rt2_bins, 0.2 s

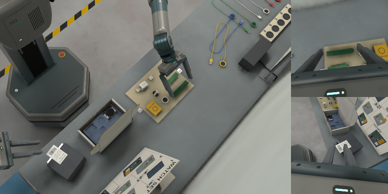R 584 -332 164, 34 66 -67, 89 -46 0, 30. L 794 337 54, 61 0 -79, 1 -100 0, 128. Base. Camera 1005 -297 1395, -20 32 -93, 72 69 8

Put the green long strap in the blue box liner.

0 128 128 128 128 128 128 196 129 128 121 129 128 130 0 128 128 128
